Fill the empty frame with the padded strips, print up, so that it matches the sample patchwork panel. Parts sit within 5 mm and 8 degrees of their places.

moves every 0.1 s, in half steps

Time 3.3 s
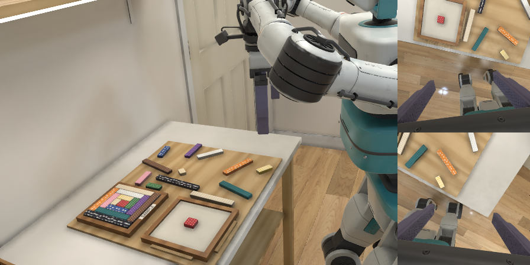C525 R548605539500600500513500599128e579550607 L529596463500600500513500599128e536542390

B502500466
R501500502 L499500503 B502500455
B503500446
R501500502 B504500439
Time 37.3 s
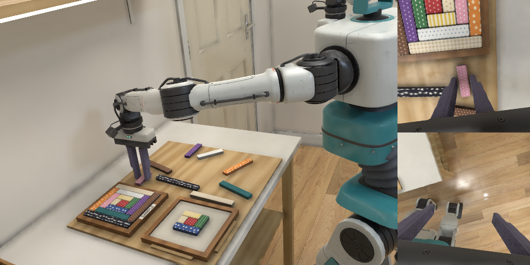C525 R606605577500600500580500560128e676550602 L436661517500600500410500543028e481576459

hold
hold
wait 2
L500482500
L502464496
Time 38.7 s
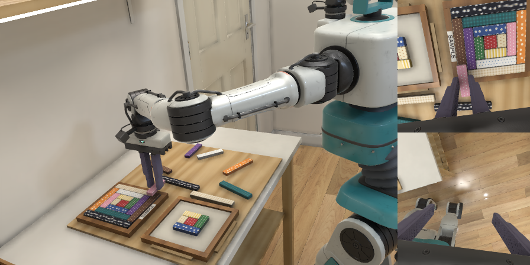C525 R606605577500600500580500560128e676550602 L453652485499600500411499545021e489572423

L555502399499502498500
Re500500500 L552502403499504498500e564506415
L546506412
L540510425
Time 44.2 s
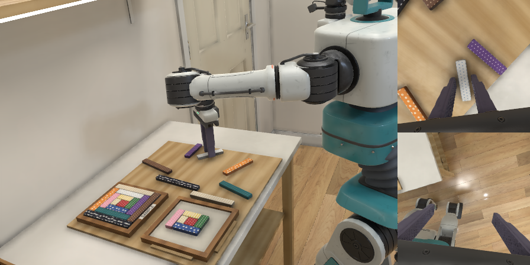C525 R606605577500600500580500560128e676550602 L492661547500600500468500595034e483574474

hold
hold
hold
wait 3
L500482500
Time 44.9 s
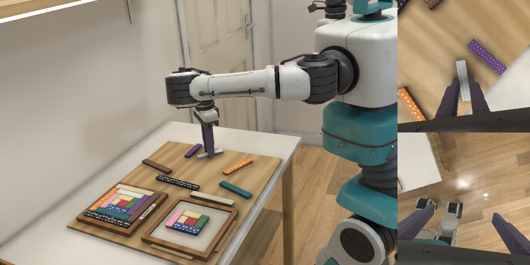C525 R606605577500600500580500560128e676550602 L492661546500600500468500595021e483574474

L500464496
L497456476500506500500
L494462449500514500500
L491476423500522500500
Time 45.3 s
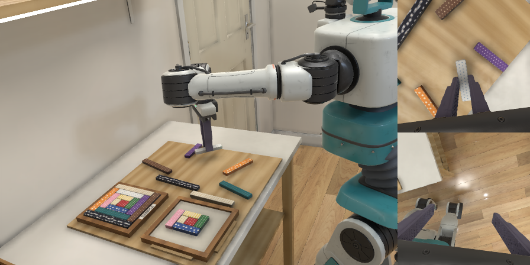C525 R606605577500600500580500560128e676550602 L491652539500600501475499597021e482571468

L488490401499530498500
L486498388499532498500
L486500384497532499500
L488500383498532501500
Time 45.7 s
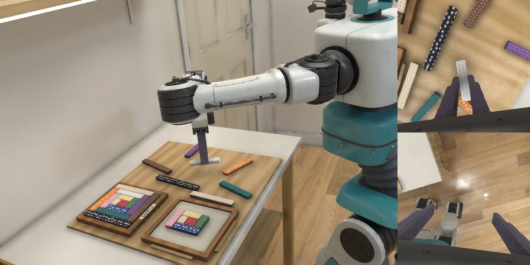C525 R606605577500600500580500560128e676550602 L487652515500600501499499600021e482571444

L488500383498532501500
L485502382497532499500
L485502382497532499500
L486500381499532498500
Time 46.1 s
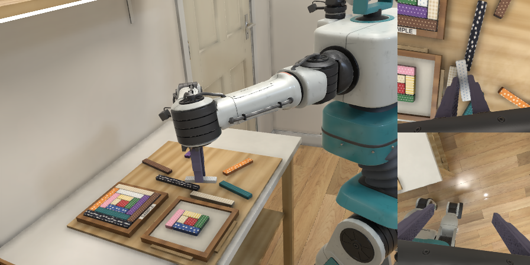C525 R606605577500600500580500560128e676550602 L484652489500600501523499597021e492572418

L486500384500532500500
Re500500500 L488506394498532501500e572510419
L489510408497528499500
L492512434497520499500
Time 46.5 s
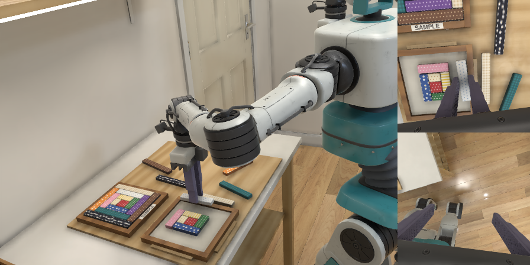C525 R606605577500600500580500560128e676550602 L481653468500600501543499590021e507573399

L494514457498514501500
L496510479
hold
L500500500
hold
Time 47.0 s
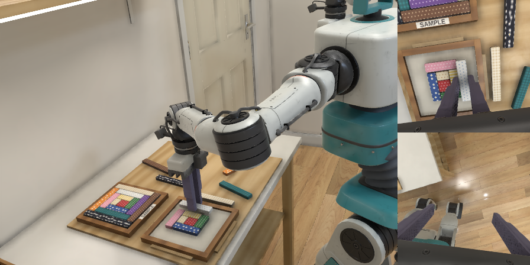C525 R606605577500600500580500560128e676550602 L481655464500600500547500588021e511573396

hold
L498508501
L498514501
L500514500500502500500
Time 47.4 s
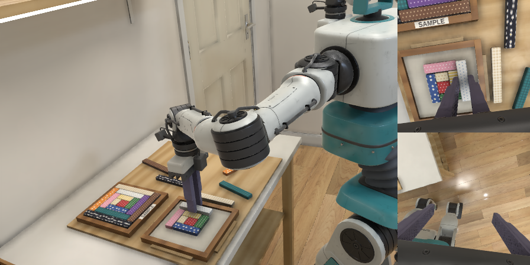C525 R606605577500600500580500560128e676550602 L480657464500600500547500588021e511573397

L500510500500502500510
L500506500500500500505
hold
hold
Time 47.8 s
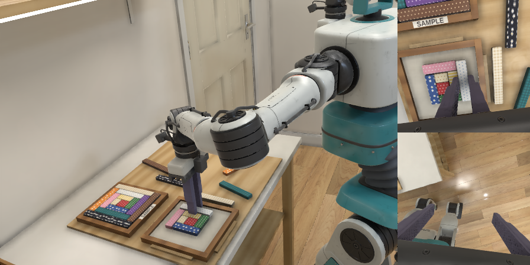C525 R606605577500600500580500560128e676550602 L481658464500600500547500588021e510573397

hold
hold
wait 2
L500490500
L500482504500502500509
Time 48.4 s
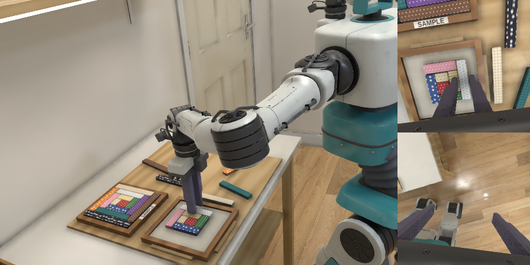C525 R606605577500600500580500560128e676550602 L480656464500600500548500588026e510573397

L500478526500512500500
L497478552500524500500
L496486576500538500500
L495494593499548498500
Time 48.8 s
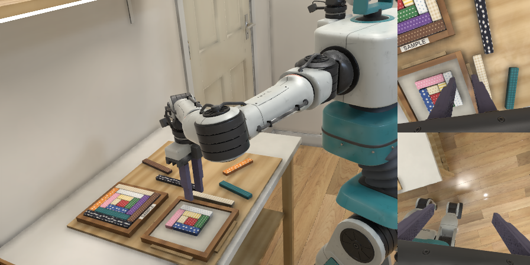C525 R606605577500600500580500560128e676550602 L480653474500600500562500579035e503572403

L493500606499554498500
L493502613500554500500
L494500615503554501500
Re500500500 L494500615503554501500e450490605
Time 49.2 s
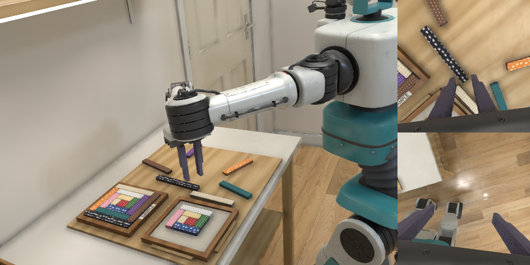C525 R606605577500600500580500560128e676550602 L479653501501600500590500543035e488572425

L494500615501554502500
L494498615501554502500
L496500614502554499500
L494500615502554499500
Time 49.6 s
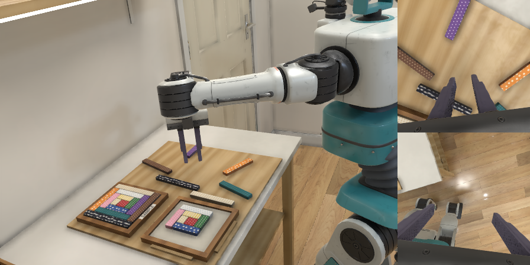C525 R606605577500600500580500560128e676550602 L478653526501600499600499503035e481571449

L494500615501556502500
L495502612501554502500e504502611
L493512601503550501500e512504599
L493524587503546501500
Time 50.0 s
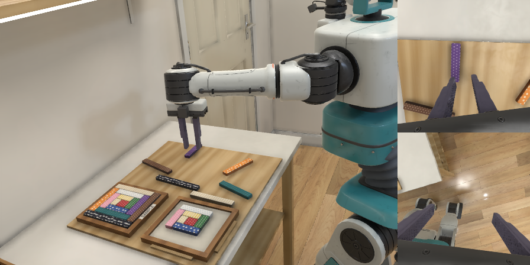C525 R606606577500600500580500560128e676550602 L477654549501600499594499465035e483571474

L494524563501536502500
L497518540501524502500
L497508518
L499502506
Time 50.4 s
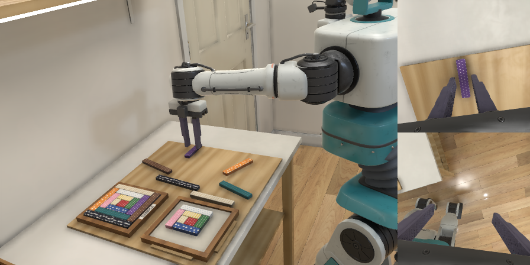C525 R606605577500600500580500560128e676550602 L477658557501600499587499451035e486574484

L498500501501500502500
hold
L499502498
L499510498
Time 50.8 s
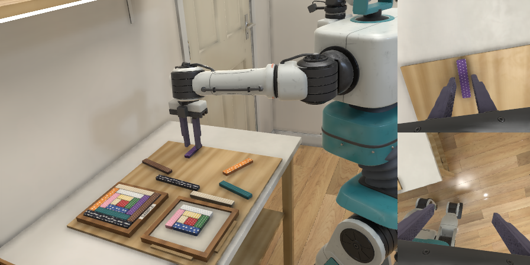C525 R606605577500600500580500560128e676550602 L477658557500600500587500451035e486574484

L499518498
L500518500
L500512500
hold
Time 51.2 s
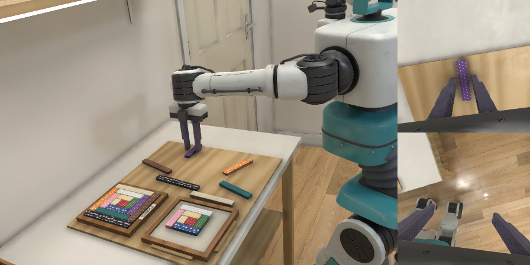C525 R606605577500600500580500560128e676550602 L477661557500600500587500451035e486576484

hold
L502500499502500499481
hold
L500500500500500500500
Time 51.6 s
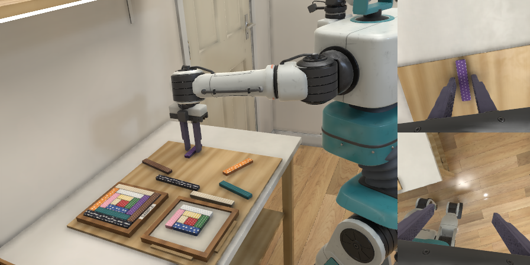C525 R606605577500600500580500560128e676550602 L477661556500600500587500451035e485576484

hold
hold
hold
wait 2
L500482500
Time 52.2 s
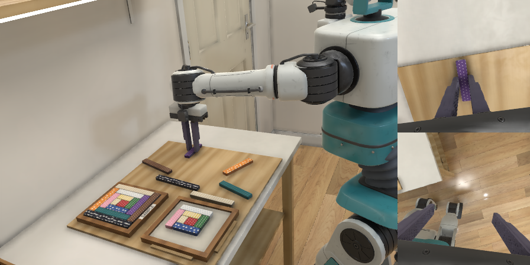C525 R606605577500600500580500560128e676550602 L477661556500600500587500451021e486576484

L501462494
L503456475
L506460449
L509476421e480478420
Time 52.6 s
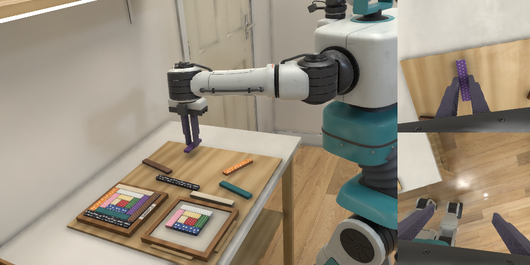C525 R606605577500600500580500560128e676550602 L478653551500600500587500451021e483572477

L512490403e484486404
Re499498498 L514500392e491492395
L515502384
L515500382
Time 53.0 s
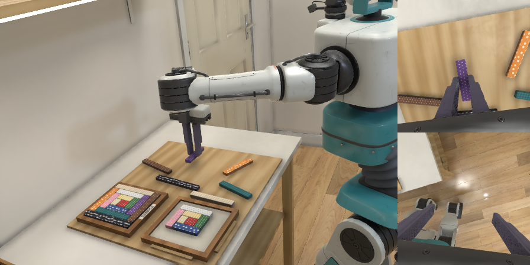C525 R606606577500600500580500560128e676550602 L480652528500600501587501451021e481570454

L514500383
L514500383499498498500
L514502383
L515500382
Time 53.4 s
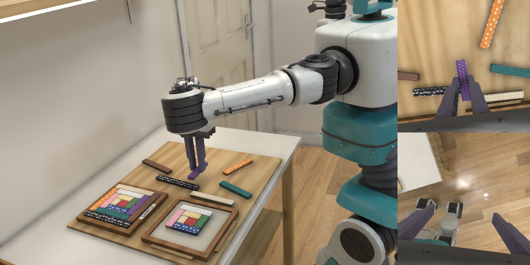C525 R606605577500600500580500560128e676550602 L483652503500600501588501452021e487571428

L514500383
L514502383
L515502382e586510401
L516500383498498501500
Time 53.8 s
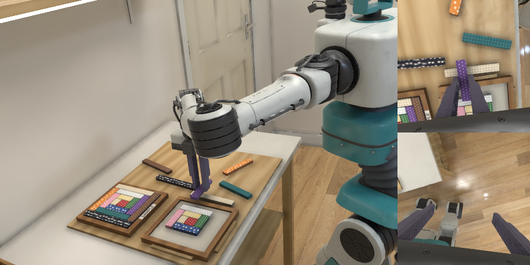C525 R606605577500600500580500560128e676550602 L486652477500600501587500452021e503573404

L516502386
L512506395
L510510411e585502451
L508512434e562506471
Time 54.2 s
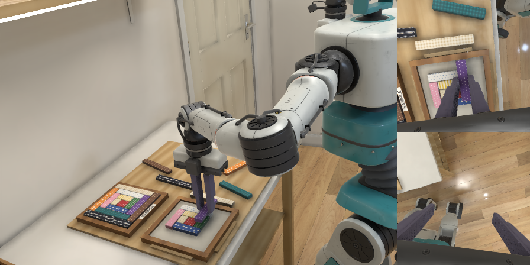C525 R606605577500600500580500560128e676550602 L489653454500600501588501452021e524573388

L506514456
L501508478
L500502493
L500500500
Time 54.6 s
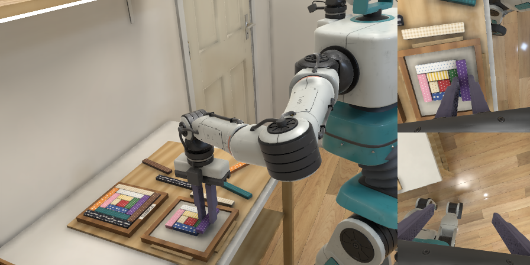C525 R606605577500600500580500560128e676550602 L489655448500600500588501452021e529574386

hold
hold
L501508502
L501516502
L501514502
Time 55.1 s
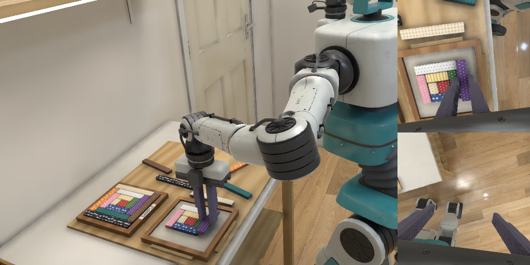C525 R606605577500600500580500560128e676550602 L489656449500600500588500452021e528573386

L500508500500498500510
L500504500500498500505
L500502500
hold
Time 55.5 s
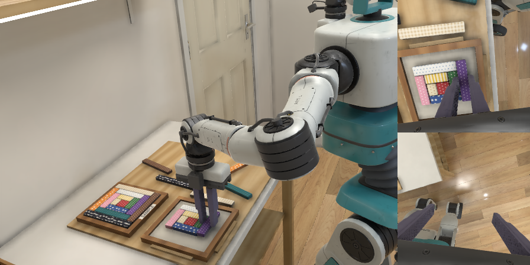C525 R606605577500600500580500560128e676550602 L489658449500600500588500453021e528573386

hold
hold
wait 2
L500492500
L499484503500498500508
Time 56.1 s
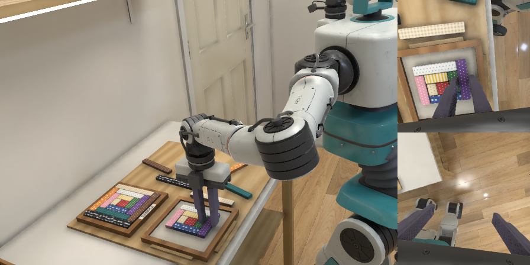C525 R606605577500600500580500560128e676550602 L489657449500600500588500453026e528573386

L506478517500486500500
L516478537500470500500
L525486558500452500500e460506518
L531494572499438498500e439512531
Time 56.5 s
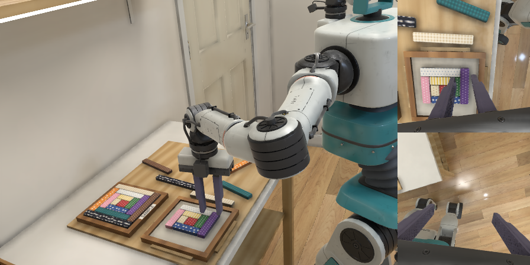C525 R606605577500600500580500560128e676550602 L492653454499600500595501468034e524574388

L535500582501430497500
L537500585502428499500
L538502587500428500500
L537506585500430500500
